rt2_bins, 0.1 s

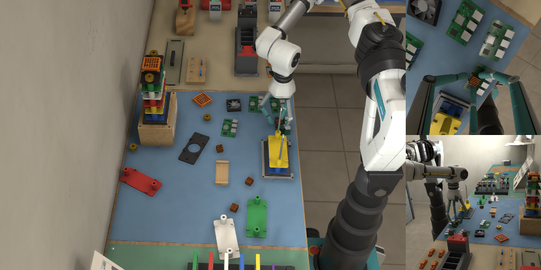R 257 -286 21, -2 0 -100, -100 3 2, 28, tips 0 -20 199, 18 10 200, -18 11 199. Base. Camera 435 868 1283, 5 -65 -76, -100 -4 -2

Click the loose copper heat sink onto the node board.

0 128 129 132 128 128 128 213 128 128 128 128 128 128 128 128 128 128 128 128
